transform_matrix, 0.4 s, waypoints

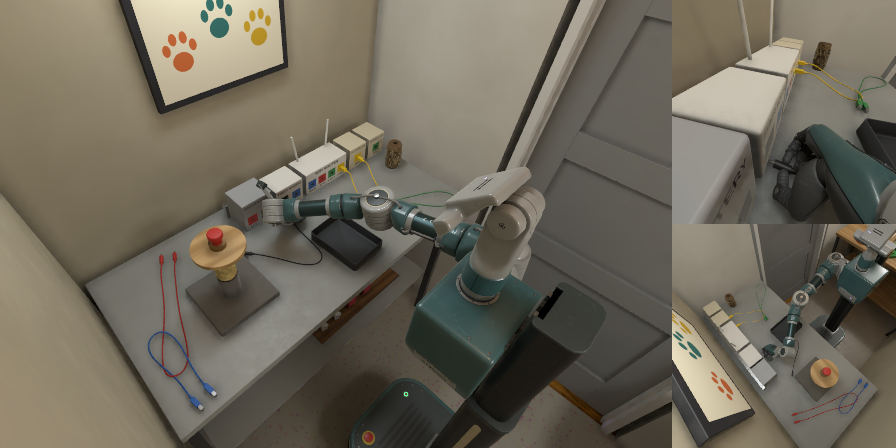R 750 -71 -4, 47 -4 -88, -11 -99 -1, 1, tips 18 35 105, 19 58 107, 6 43 70, -10 40 62, -21 40 56. Base. Camera -37 488 961, 48 -49 -73, -70 -71 2
matrix: 0.874 -0.109 0.474 0.750 -0.102 -0.994 -0.041 -0.071 0.475 -0.012 -0.880 -0.004; gripper: 0.001; thumb: 0.018 0.035 0.105; index: 0.019 0.058 0.107; middle: 0.006 0.043 0.070; ring: -0.010 0.040 0.062; little: -0.021 0.040 0.056
base: 0.000 0.000 0.000

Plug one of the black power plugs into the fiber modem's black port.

matrix: 0.866 -0.121 0.485 0.742 -0.140 -0.990 0.002 -0.072 0.480 -0.070 -0.875 0.001; gripper: 0.000; thumb: 0.019 0.044 0.101; index: 0.021 0.048 0.102; middle: 0.006 0.043 0.065; ring: -0.010 0.041 0.059; little: -0.021 0.040 0.053
